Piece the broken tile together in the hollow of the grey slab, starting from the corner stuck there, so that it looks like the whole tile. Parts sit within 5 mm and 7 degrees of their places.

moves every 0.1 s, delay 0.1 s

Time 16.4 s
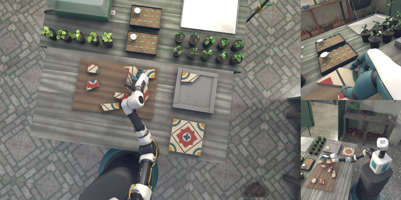C584 R483781324450567554573498569025t515519624i515572625m506546562r490542556l478542551e508778206

R560497498500479500500
R555497498499481500500
R550497498499483500500
R547497499500485500500
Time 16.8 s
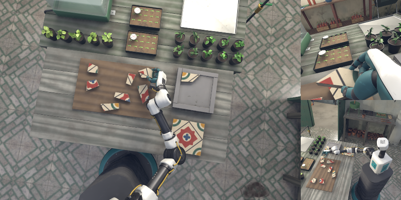C584 R505781323437568538551499586025t515519624i515572625m506546562r490542556l478542551e536759203

R544497499500486500500
R541497499500487501500
R540497499500488500500
R538497498500488500500
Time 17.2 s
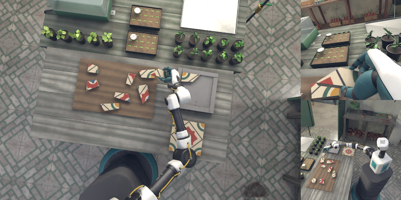C584 R522780323431568526535499594025t515519624i515572625m506546562r490542556l478542551e542747205

R533497498500488500500
R524496497500490500500
R515498497500492500500
hold
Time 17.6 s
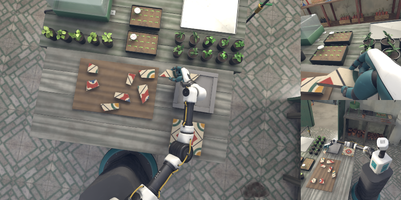C584 R534780322428567516521499598025t515519624i515572625m506546562r490542556l478542551e535744214

hold
hold
hold
hold
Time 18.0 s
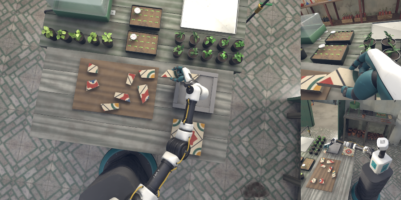C584 R534780322428567515520499598025t515519624i515572625m506546562r490542556l478542551e534743215

hold
R498497495
hold
R499496495
R499496496
